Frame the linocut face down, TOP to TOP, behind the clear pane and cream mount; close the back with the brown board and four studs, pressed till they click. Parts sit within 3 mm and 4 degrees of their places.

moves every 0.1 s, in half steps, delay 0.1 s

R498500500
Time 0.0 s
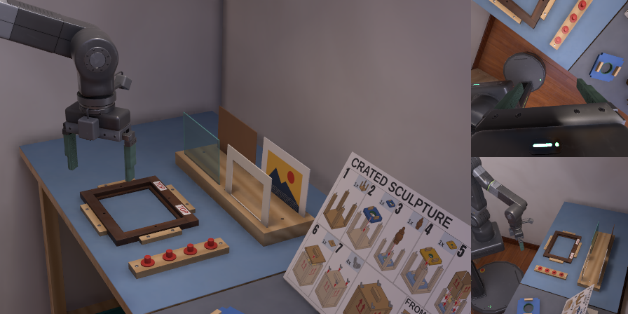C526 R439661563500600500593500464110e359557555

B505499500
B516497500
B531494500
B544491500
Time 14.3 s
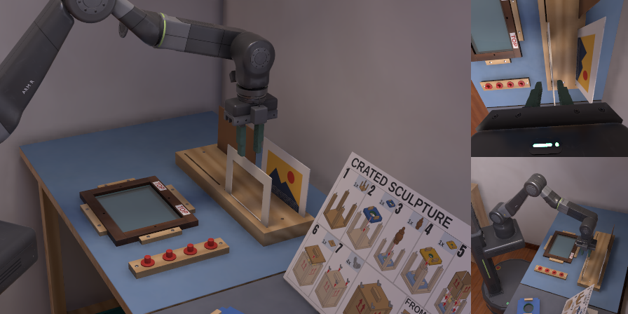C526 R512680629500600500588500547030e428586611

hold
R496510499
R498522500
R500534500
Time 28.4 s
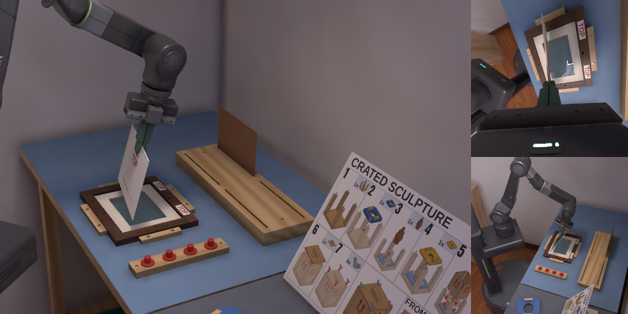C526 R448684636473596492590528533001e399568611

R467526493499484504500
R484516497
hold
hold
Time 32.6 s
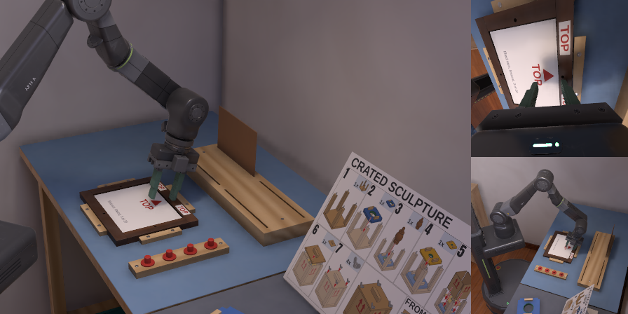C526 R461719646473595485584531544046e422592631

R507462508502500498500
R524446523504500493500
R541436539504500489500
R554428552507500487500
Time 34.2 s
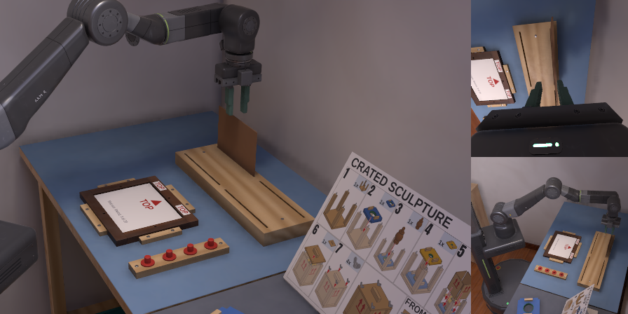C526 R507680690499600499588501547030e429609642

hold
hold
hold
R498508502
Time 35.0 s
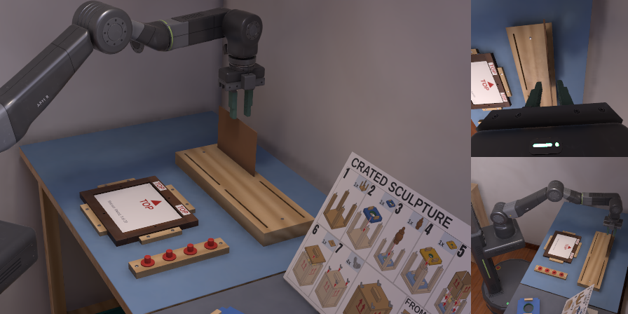C526 R509685692500600500588501547030e430613644

R496524499500500498470
R496512497
R496504499
hold
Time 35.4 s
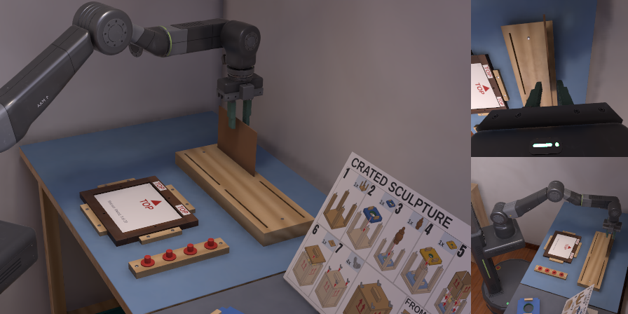C526 R508691692500600500589500547030e430613645

R498500500
hold
hold
hold
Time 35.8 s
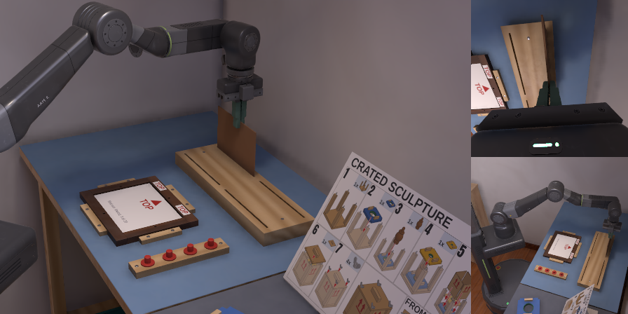C526 R508691692500600500588500547002e430614645

hold
R496486497
R496470497
R498452500
R495448497
R477456485
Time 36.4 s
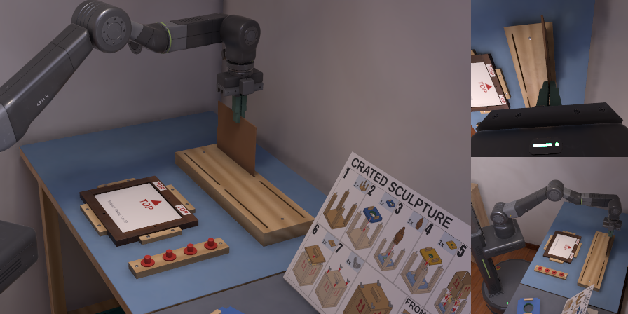C526 R508686692500600500589500547002e430612644

R455468470502504500500
R432478453502530500500
R416484441500558500500
R416490441498578500500
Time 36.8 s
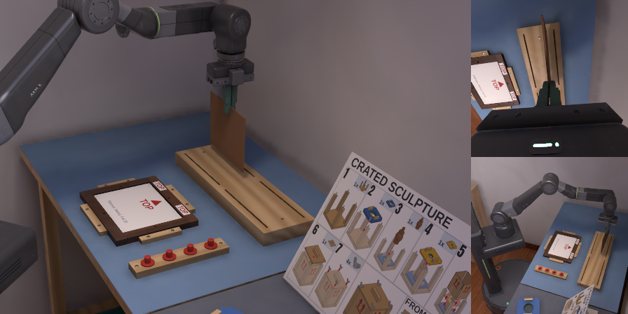C526 R500679686500600501593500538002e422598638

R423494447500592500500
R433498451500598500500
R438498454498598498500
R442500457497596495500
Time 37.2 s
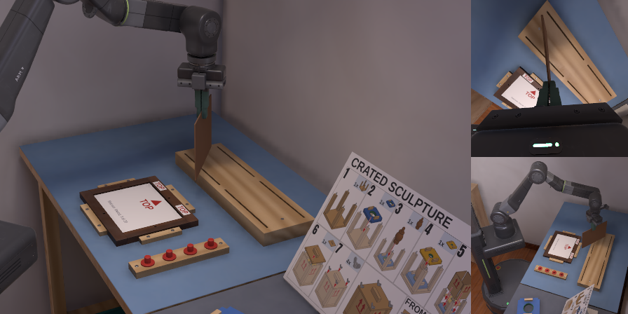C526 R483678674501600500596499473002e410581629

R442500457495596493500
R442502457493598492500
R444502457491598494500
R443502459489596496500
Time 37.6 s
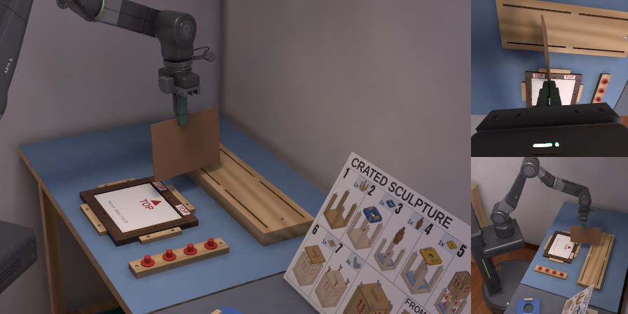C526 R471679665505600495553493415002e401573624

R441504459488596498500
R442506457488598499500
R440506457487598503500
R437508458487596505500
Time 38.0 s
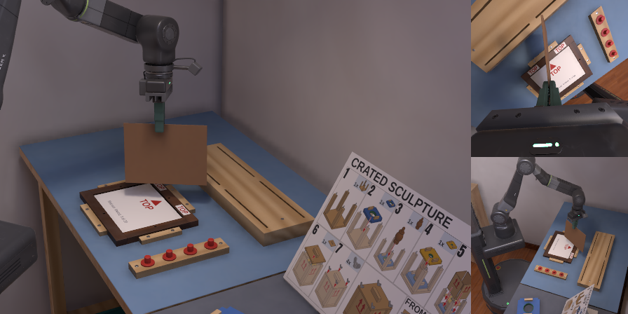C526 R458680656499599484482484403002e396570621

R435512458486594507500
R433518457488586508500
R437524460490572508500
R455526472494544507500
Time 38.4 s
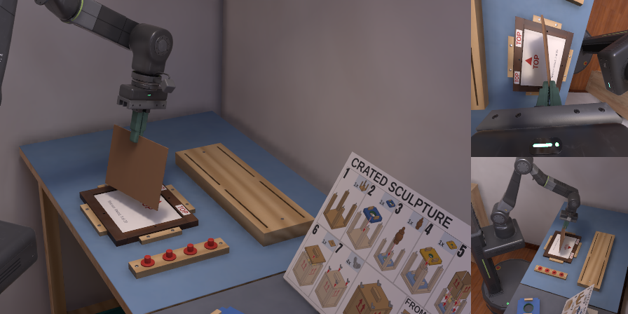C526 R444683647481596481425473439002e395569618

R473526484
R488516491
hold
hold
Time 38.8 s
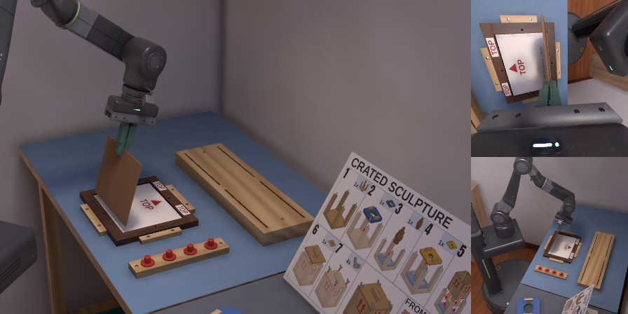C526 R438689642474595483416469455002e395568618

R498498500
R498500500
R498506498
R501514496
R500510500
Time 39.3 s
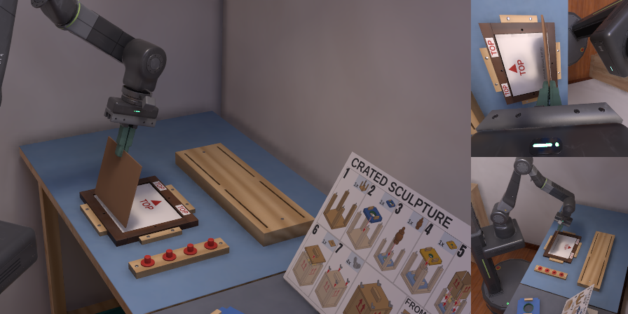C526 R438690642474595483416469455002e396569618

R497502504
R496500499502502502500
R499504494505502503540
R499502494504500501540
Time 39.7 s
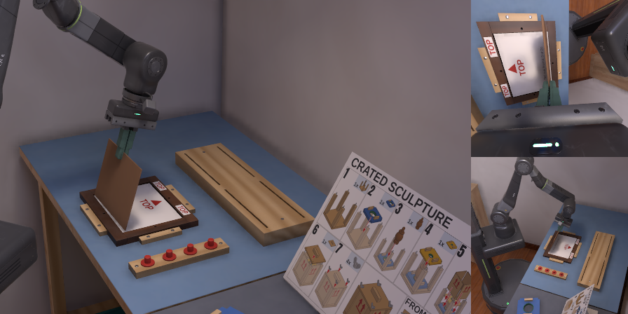C526 R438691642473595484416469456002e397569619

R499498496502500500540
R498498498500500500540
R498500500500500500523
hold
